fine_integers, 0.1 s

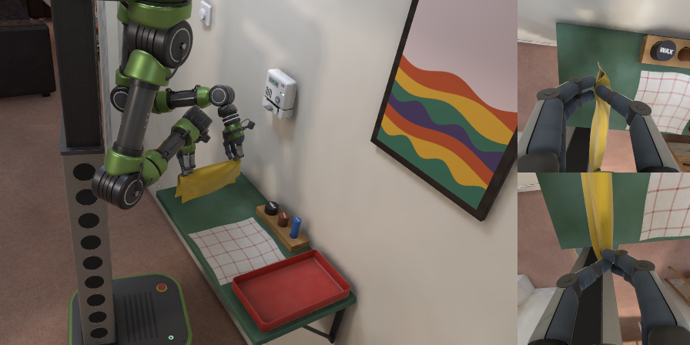R 193 -27 1002, 0 0 -100, 25 -97 1, 0, tips 0 3 142, 12 6 147, -12 17 145. L 389 24 1002, 17 5 -98, 26 -97 0, 0, tips 0 -3 142, 12 -19 146, -12 -19 146. Base. Camera -78 -1355 1929, 31 77 -56, 95 -29 13
19264,-2700,100240,31120,3904,28,0,0,327,14236,1152,588,14733,-1152,1654,14463,38915,2422,100222,-30778,-4001,-2752,0,0,-310,14212,1151,-1894,14551,-1152,-1943,14566,0,0,0

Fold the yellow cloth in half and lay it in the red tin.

19231,-2710,100236,31119,3905,22,0,0,1360,13657,1151,-1105,13922,-1151,1216,14323,38931,2429,100217,-30776,-3996,-2765,0,0,-1234,13664,1152,-989,14247,-1151,-737,14162,9,1,0
